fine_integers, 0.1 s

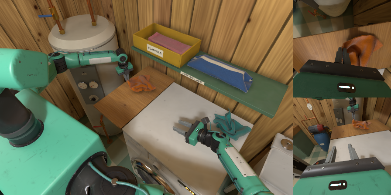R 501 -240 173, 11 94 -31, 99 -12 -1, 40. L 715 270 78, 6 -2 -100, 89 -46 7, 4. Base. Camera 52 -377 899, 54 39 -75, 56 -83 -3
50108,-24017,17316,-15424,-13634,-11037,3996,71516,27000,7796,26362,16096,671,430,0,0,0

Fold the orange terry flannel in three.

50078,-23996,17325,-15423,-13636,-11042,3996,68965,25853,9801,26130,16744,501,445,0,-8,4
